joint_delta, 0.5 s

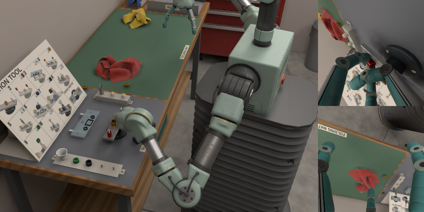R joints 112 41 -77 109 -118 140 110, 410 -191 1058, 0 0 -100, 0 100 0, 142, tips 0 -82 147, 71 41 147, -71 41 147. L joints 4 47 10 130 -134 84 147, 460 279 850, 64 -52 -56, -44 35 -83, 22, tips 0 -28 103, 10 -4 145, -16 -8 150. Torso joints 249. Base. Camera -160 1190 1784, 35 -70 -63, -90 -45 0

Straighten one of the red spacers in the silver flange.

R500500500501500500501500 L765598255562387756632485t500500500i489501495m510502497 B500500500
